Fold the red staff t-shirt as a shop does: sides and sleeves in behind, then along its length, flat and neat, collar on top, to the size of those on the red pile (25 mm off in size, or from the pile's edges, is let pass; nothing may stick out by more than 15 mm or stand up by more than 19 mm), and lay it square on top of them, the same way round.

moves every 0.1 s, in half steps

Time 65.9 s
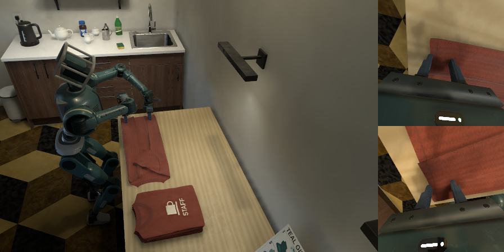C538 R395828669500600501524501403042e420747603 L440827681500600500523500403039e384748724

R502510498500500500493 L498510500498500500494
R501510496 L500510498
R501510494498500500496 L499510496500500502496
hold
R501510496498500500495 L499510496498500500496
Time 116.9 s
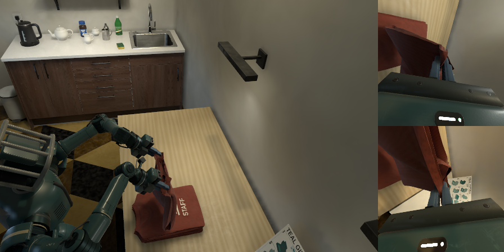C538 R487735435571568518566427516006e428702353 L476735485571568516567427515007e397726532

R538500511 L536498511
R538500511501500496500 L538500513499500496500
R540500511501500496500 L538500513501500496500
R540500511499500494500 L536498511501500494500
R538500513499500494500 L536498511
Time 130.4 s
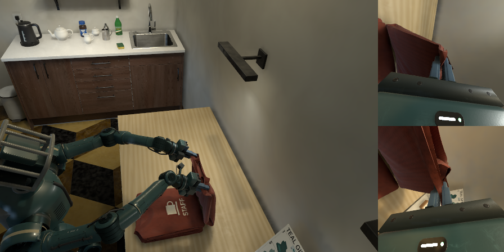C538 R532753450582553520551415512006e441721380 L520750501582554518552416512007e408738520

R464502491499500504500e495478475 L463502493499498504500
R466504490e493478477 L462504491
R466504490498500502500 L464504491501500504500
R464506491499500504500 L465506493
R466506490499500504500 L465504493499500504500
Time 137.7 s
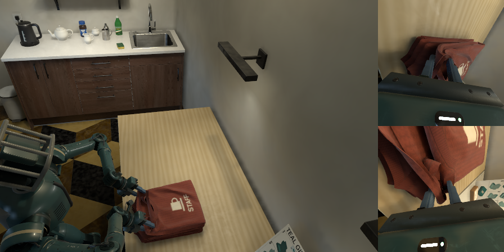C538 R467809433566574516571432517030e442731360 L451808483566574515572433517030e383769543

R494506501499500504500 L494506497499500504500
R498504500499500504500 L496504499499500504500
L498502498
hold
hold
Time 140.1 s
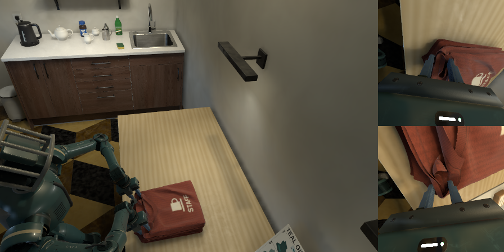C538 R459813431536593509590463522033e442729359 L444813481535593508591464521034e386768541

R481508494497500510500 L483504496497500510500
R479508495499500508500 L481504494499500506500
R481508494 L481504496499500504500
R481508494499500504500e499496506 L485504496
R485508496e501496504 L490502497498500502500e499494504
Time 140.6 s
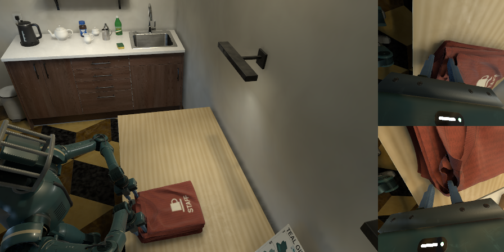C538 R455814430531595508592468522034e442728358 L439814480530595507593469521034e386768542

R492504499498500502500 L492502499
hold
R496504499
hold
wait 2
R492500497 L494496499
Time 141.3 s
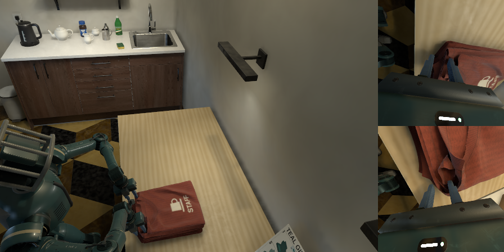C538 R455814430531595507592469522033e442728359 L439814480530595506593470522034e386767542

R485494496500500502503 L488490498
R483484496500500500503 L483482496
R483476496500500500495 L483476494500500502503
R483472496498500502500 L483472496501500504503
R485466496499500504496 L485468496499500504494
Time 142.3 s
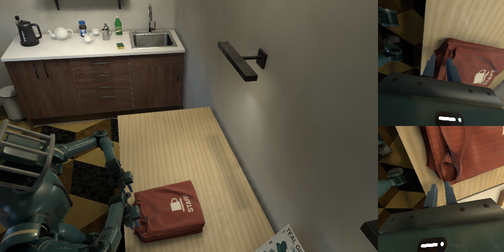C538 R449799429524597506594475523019e439721355 L434798479523597505595476522023e388762542

R513468504499500506497 L515468504499500506488
R517472504499500506500 L517472504
R517476504499500504500e496488503 L517476504500500502500
R513482504e496488503 L512484502500500502500
R508488503500500502500 L510488503498500502500
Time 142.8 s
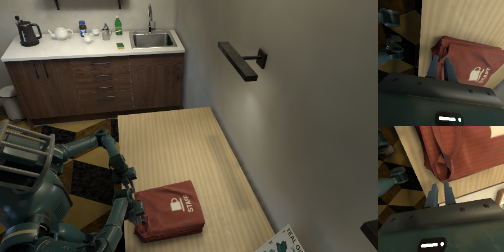C538 R453793430521598505595479523016e438718355 L438792480520598504595479522015e391758541

R506494501
R504498499500500500503 L502498500500500500503
hold
R500502500500500500495 L500500500500500500496
hold
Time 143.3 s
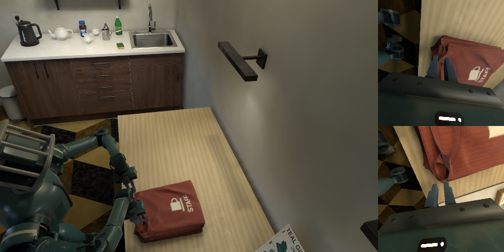C538 R454792430520598505595479523014e438718355 L439792480520598504595480522014e391758540

hold
hold
R501502504 L502506498499500496500
R505506507502500502505 L501510494499502490504
R508510511506498501500 L503514492498504484500
R510512513508498501504 L503518490499504480503
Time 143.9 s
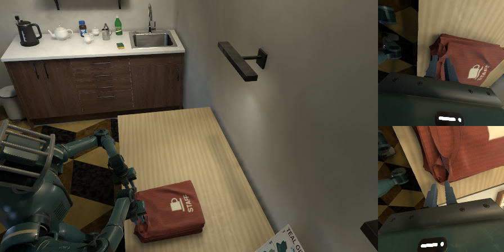C538 R455794431520598507595479523019e438719355 L439793479526597503594474521018e390759541

R512514515506498501500 L504520487499502478500
R512514516506498503503 L504522487497502478500
R512516516508498503500 L504522487497504476500
R512516515508498501504 L504522487497504476505
R512514515508498501500 L504520485497504476500
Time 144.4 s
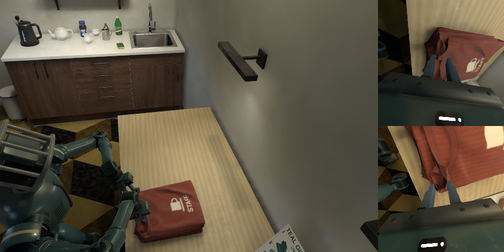C538 R458797435518597514595479523030e440723355 L440799476545589500587455519026e386764543

R510514517508498503503 L504520485497504476503
R510514517508498503500 L502520488497502478500e480540499
R510514513508500501500 L503516490498502482500e479548495
R508510511506500499500 L503512492498502486500e483542492
R505506507 L501508494499502490500e487528496
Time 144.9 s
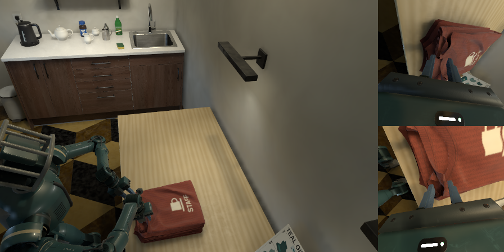C538 R460801439516596521595479523033e441727356 L441803473559580497579442518029e381774543

R503502504502498502500 L499504496499502494500
R500500500500500502504
R500500498500500500500
R500500500500500500497
hold
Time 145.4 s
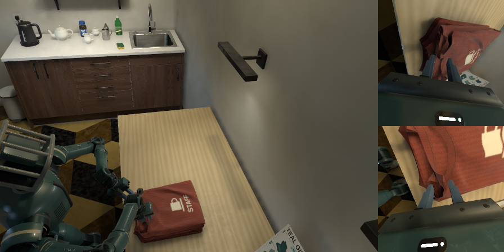C538 R461801439516596522595479523037e441728356 L441804472562578496577439518029e380776543

hold
hold
R500500502 L503500506502498500500
R502502502500500502500 L506500511
R503502504499500504500 L508502517502498500500
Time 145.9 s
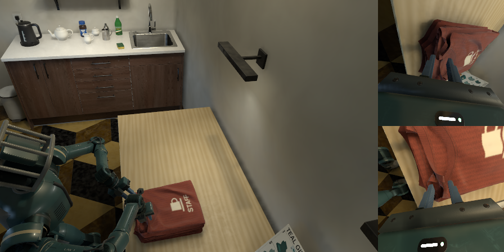C538 R461801439515597522595480523034e441728356 L442804474563578497577439518029e380775543

R503502504499500506503 L511502521504498497500
R503504504499500506500 L513504522504498497500
R505508503499500506500 L515506522504496499503
R503512506497500508495 L517506522504496499500
R503514506497500508500 L519506518506496497500
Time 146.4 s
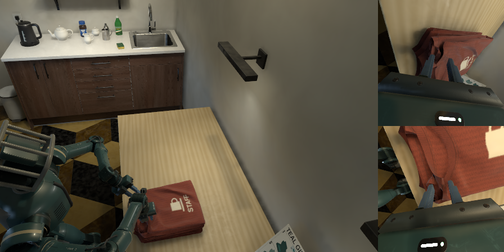C538 R462803441508598520596487523032e442730358 L446805479564577502576437518032e378775545

R503516506499500506500 L520512513504498497496
R503518506 L519516507502498500500
R501520504500500502500 L517518504
R500520502 L514516500
R500516502 L510512499
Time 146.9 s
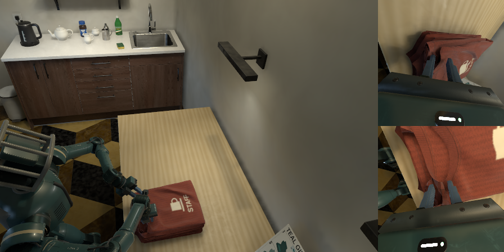C538 R462807442506598520597490523032e443733360 L450809481564577504575437518028e378776544

R500512502 L506508499
hold
L502506500
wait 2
R502500500500500500503 L502504500500500500503
R502500500500500500490 L502502500500500500494
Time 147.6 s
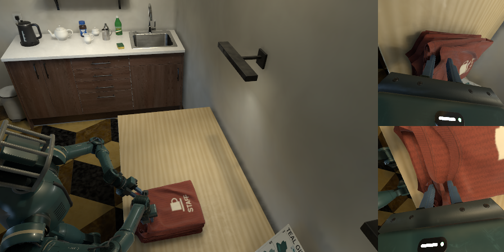C538 R462809442506598520597489523035e443734361 L450809481564577504575436518028e379776543

L502498500
R500500500500500500483 L502496500500500500484
L504492501
R498500500500500500493 L504494501500500500493
L506496501
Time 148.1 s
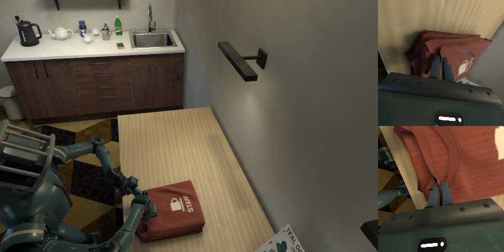C538 R462809442506598520597489523004e443734361 L451808481564577504575436518003e379776543

R500500500500500500495 L508496501500500500495
R500500500 L508498501
hold
L502500502
hold
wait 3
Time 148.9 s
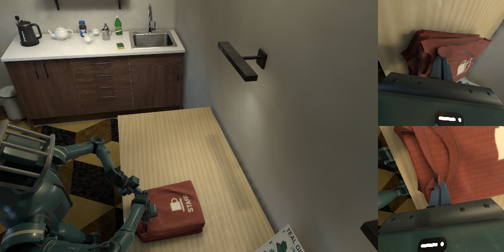C538 R462809442506598520597489523003e443734361 L453808481564577504575436518002e380776543

R498500500499500496500 L500502500
R498500500501500492500 L500504500
R496502499504500485500 L498506500
R495502497504500483500e497486490 L498506498
R494502499506500481500 L498504498
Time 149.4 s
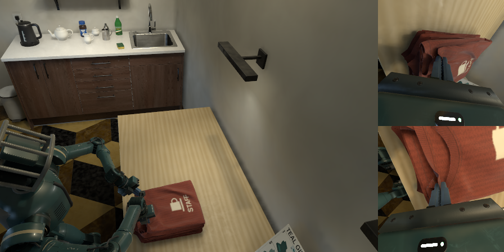C538 R461809442515597521595481523003e443732359 L452809481564577504575436518002e379776543

R494500499505500479500 L496504499
R491502495505500479500 L494506499
R491500495505500479500 L494504499
R489502495505500479500 L492504499
R488502498503500479500 L490504497
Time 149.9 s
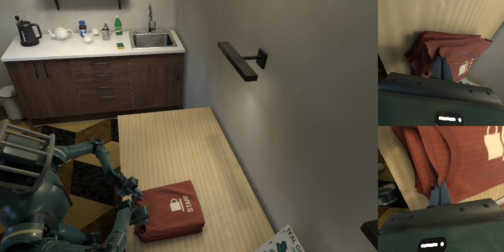C538 R459810441532591526590462522003e442730357 L451810481564577504575436518003e378777543

R485502496503500479500e500500500 L487502496
R483502496505500479500e500500500 L487502496
R481502494505500479500 L486502498
R481502494504500481500 L486502498e497494506
R483502496504500483500 L485500496
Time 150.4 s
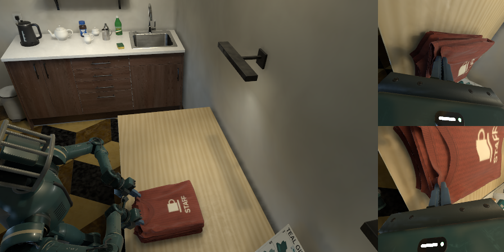C538 R454810439548583529581446520003e442731357 L447810480564577504575436518003e378777544

R486500498504500485500 L487500496
R488500498503500490500 L488500498
R492500499501500494500 L492502499
R496500499501500496500
hold
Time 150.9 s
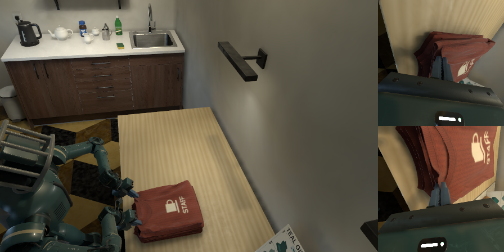C538 R452810439555578531576438519003e443733358 L445810479564577504575436518003e377777544

hold
hold
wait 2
R498502500 L496500499
R494502499 L492500499
R490502497500500498500 L488500498
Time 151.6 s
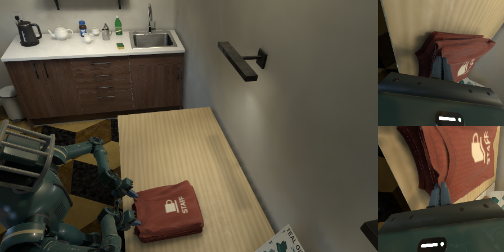C538 R451810439555577532576438519003e443734358 L444810479564577504575436518003e377777544

R487500496501500496500 L486502498500502502500
R483502496501500496500 L485502496
R483502496501500496500 L483502496499500504500
R483502496501500496500 L483502494
R483502496501500496500 L483502496
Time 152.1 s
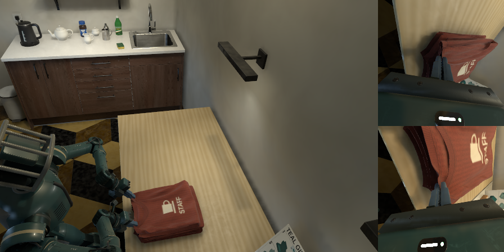C538 R447811438558575533574435518003e443736358 L440810478563578503576438518003e376777544

R486502498499500496500 L483502496500500502500
R488502498499500496500 L486502498
R490500497 L490502497
R494500497 L494502499500500502500
L496500499
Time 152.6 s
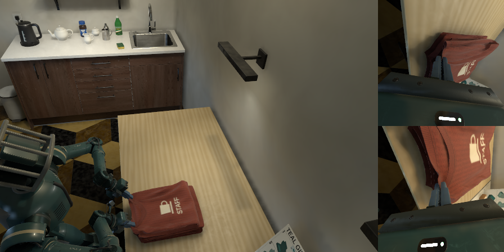C538 R444811437560573533572433518003e443737360 L437810478562578503577438518003e375778545

hold
hold
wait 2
R500500500500500498515 L500502500500500502514
R498500500500500498506e501496506 L500502500500500502506
R498500500500500500511e499496508 L500500500500500500510
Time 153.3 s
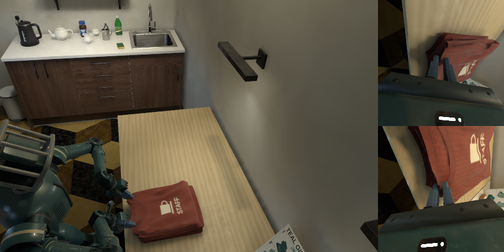C538 R444811437560573532572433518007e443737360 L437811477561579504577439518016e375778544

R498500500 L498498500
R494500499500500502512 L494498499498500500508
R483496494501500504500 L483496496499500504500
R473490492499500506505 L475490495499500508504
R468484490497500508500 L471482496499500508500
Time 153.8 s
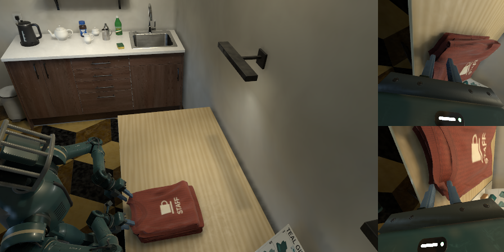C538 R441810436558575532574435518030e443736360 L434809477559580503579441518029e375778545

R470478490497500510500 L473476498497500510500
R485472492498502512500 L482472500496500513500e511478505
R497468494496500517503 L493468505496500517504
R505464493494500519500e484456472 L497466508496500519500
R507464493494500517500e484458472 L499464506496500517500
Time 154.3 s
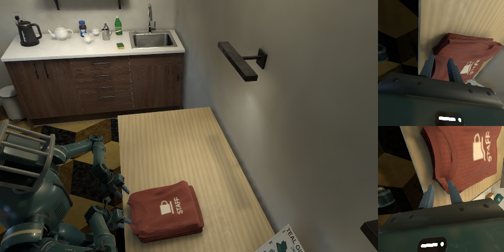C538 R437804434549582530580444520033e441728355 L430803477550586501585451520033e378772546

R509464493496500517500e484468468 L501466508496500517500
R511466490496500517504e484472468 L503468510496502517504
R517466490498502516500 L506470511496504515500
R519470489498504516500 L508470513495506511500
R523472489498506514500 L510472517497506508500
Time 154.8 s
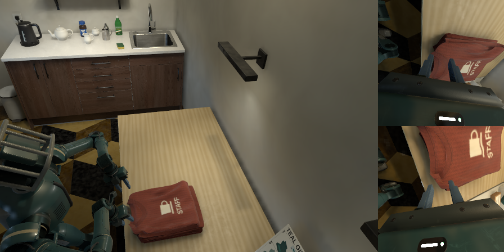C538 R441794432536590527589459520037e437722347 L431793480537593496592465519037e380767546

R525474489500506512503 L515474518497508508503
R529476488500506512500 L519478518497508508500
R529480490500506512500 L519480518497506506500
R533482489499506510500 L521482519499506506500
R533484489499506510503 L523484521499506506503
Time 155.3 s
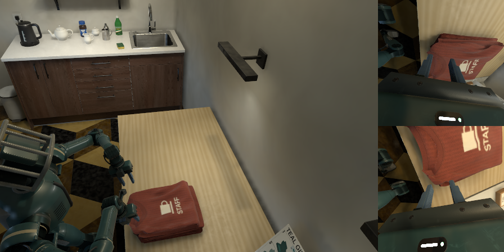C538 R449788429527593525594469515040e434721342 L435787485530595492595472514040e380763547

R535486487499506510500 L525486521497506506500
R535488487499506510500 L525488521497506505500
R531490490499506508500 L523490519499506504500
R529492492499504508500 L521492517499506504500
R523496493 L516496514
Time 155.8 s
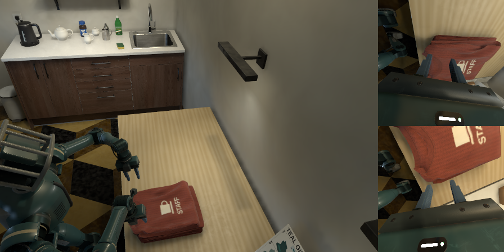C538 R457784426520595523597477511043e434722340 L442784490524596488597477509043e381761547

R516498496501502504504 L511498509498502502504
hold
R502500500 L502500502
R500500500500500500497 L500500502502500500497
hold
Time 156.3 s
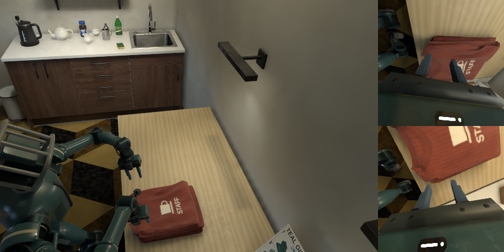C538 R459784426519595523597479510044e434722340 L443784491523596487597478508044e382761547

hold
hold
hold
B504501500
B516502500
R502502500 B533504500
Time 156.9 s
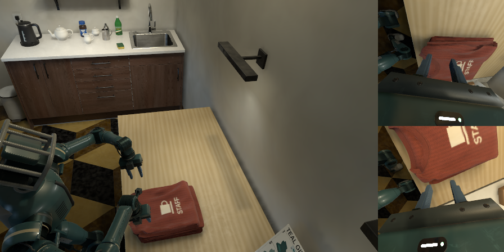C538 R462784427519595523597478510044e436722341 L446783493523596488597477508044e384761548

B546505500
L504504501 B551505500
B548505500
B538504500
B522503500
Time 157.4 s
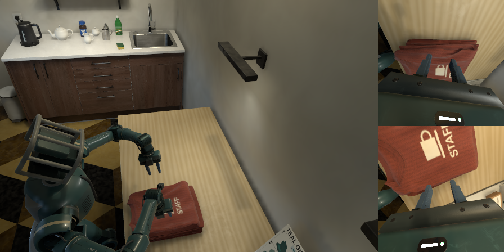C538 R485785435519596523597479510044e458722349 L469784501523597487597478508044e406761556

hold
hold
hold
hold
hold
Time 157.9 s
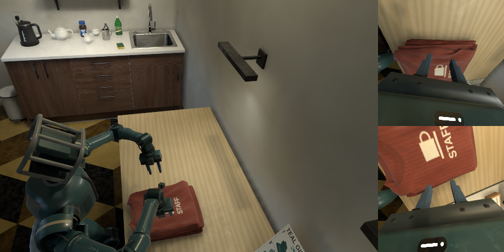C538 R485784435519596523597479510044e460722350 L469784501523597488597478508044e408761557

hold
hold
R501500496503506504504 L502500502500506498500
R503500492505512507500 L503500504499512494504
R507502489508516511500 L505500505499518492500
R508502487508520515500 L507500507499522490500
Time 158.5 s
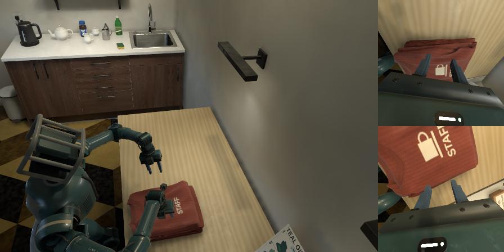C538 R486784434516596525599483502048e459724348 L470784502525596485597475501048e406761558

R510502486510524517500 L509500507498524488500
R512502486510526517500 L511500507498526486500
R512502486510526517503 L513502506498526486500
R515502488511526519500 L513504508498526488500
R517504490513526518497 L515504508500526488500
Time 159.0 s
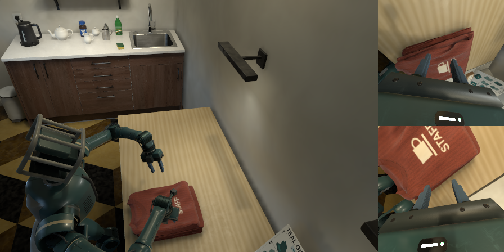C538 R489785430507595531598500478051e458727344 L472785504531592477591464479048e402763560

R519506491513526518500 L517502508500528486500
R519506491510524517500 L519504506498528486500
R519504493510524517500 L519504507498526488504
R521506493510526517500 L519504507498526488500
R523506493511526519500 L521504507498528488500
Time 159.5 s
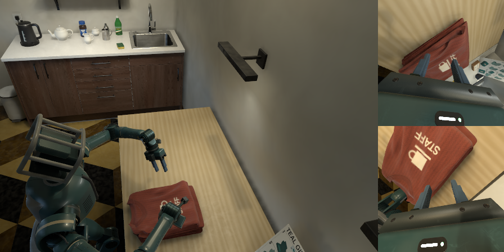C538 R494786428500592540589518457048e457731341 L477785505535588468578454458052e399764561

R522506497513526518500 L521506505498528488500
R524506499512526516503 L523508505498526486500
R524508499510526517500 L523508507498526486500
R526508498510526517500e502506502 L523508507498526488500
R526508500511526519500 L525508507498528488500
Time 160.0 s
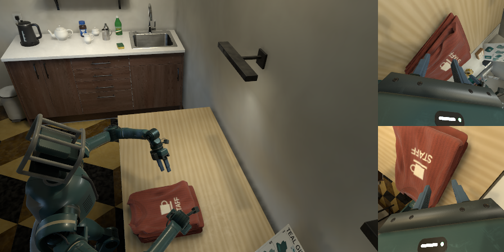C538 R500788428496588548574535442051e458734341 L483787507535584458562446443052e400767560

R527508502511526519500 L527510504498528486500
R527510504512526516500 L527510506498526486500
R529510504512526516500 L527510506500526486504
R529512502510526517505 L527510506500526486500
R529510504510526517503 L527512506498526488500
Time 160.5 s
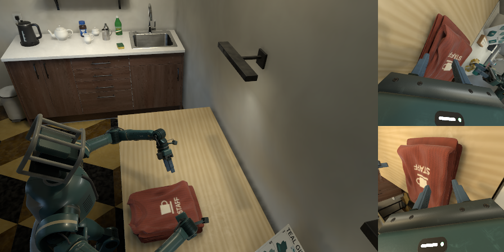C538 R508790428495581559549553431057e459738342 L490790509533579448537439430056e403769557

R529512506511526519500 L527514506498528488500
R529512508512526516500 L527514506498528486500
R530514510514522514500 L529514506496524484500
R530514510517516510500 L529516506492520485503
R532522512523506503500 L535522503485516482500
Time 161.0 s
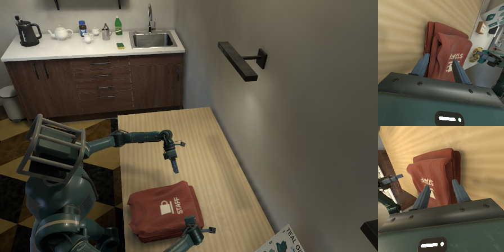C538 R515793430497574568527566430054e461743344 L497793510529574439514433427056e409771552

R534532514528498496500 L540530499481510480500
R534538516529494494500 L540538499479506481495
R534536514525494495500 L538536499481504482500
R526528511520494495500 L530528500486504486500
R517518508513496494500 L520518499488502489500
